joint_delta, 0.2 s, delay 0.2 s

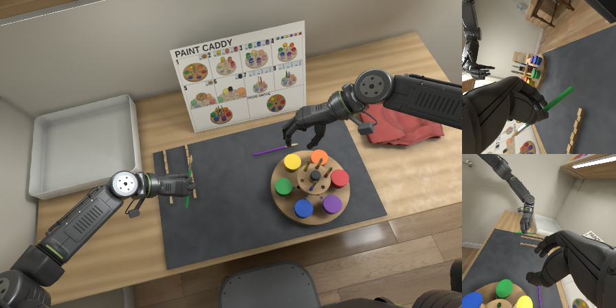R joints 94 62 -108 104 137 -47 -43, 455 -162 274, -27 28 -92, 42 89 15, 38, tips 12 14 104, 20 65 105, 5 65 106, -8 34 56, -18 33 50. L joints 57 55 -85 94 122 -43 -112, 470 152 120, 36 -28 -89, 40 91 -13, 4, tips 12 -29 105, 20 -45 105, 5 -45 105, -8 -35 49, -18 -34 45. Torso joints 790. Base. Camera 195 10 894, 40 0 -91, -22 -97 -9

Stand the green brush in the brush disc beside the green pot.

R454428552441597471485499t500500500r500500499l500500500 L471462529605466565407496t501491497i499503499m500504498r500501501l500500500 B500500500
